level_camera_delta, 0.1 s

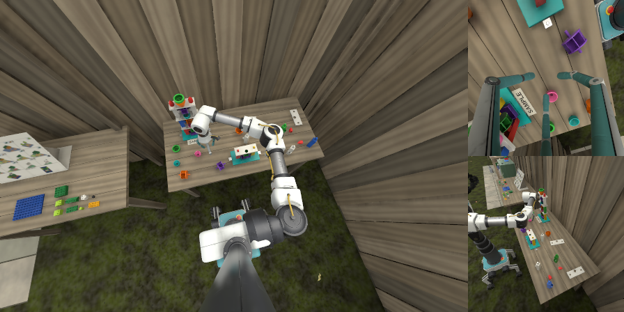R -170 963 425, 0 100 -1, -66 -1 -75, 56, tips 0 -34 200, 30 18 199, -30 17 199. Base. Camera 1082, 0 93 36, 100 0 0

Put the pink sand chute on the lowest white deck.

R439523498501498501501t500500500i500500500m500500500 B500500500
